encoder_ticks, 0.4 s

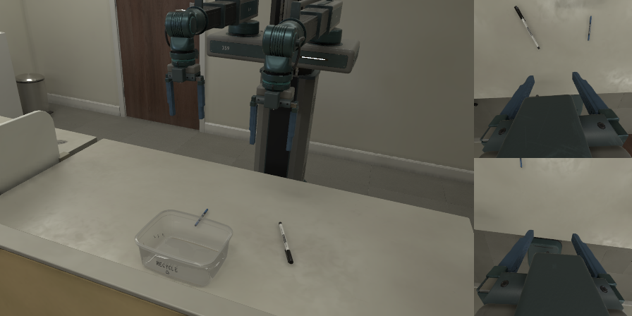R joints -5 133 133 3 -90 4, 714 -96 203, 0 5 -100, 2 -100 -5, 80. L joints 1 152 200 0 -90 2, 803 179 203, 0 0 -100, 4 -100 0, 80. Torso joints 702. Camera 1622 383 572, -84 -30 -45, -35 93 5
1987,133,133,2081,1025,2096,80,2056,152,200,2048,1023,2066,80,702

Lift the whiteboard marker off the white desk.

1974,156,156,2248,1023,2039,41,2095,181,228,2046,1027,2164,46,702
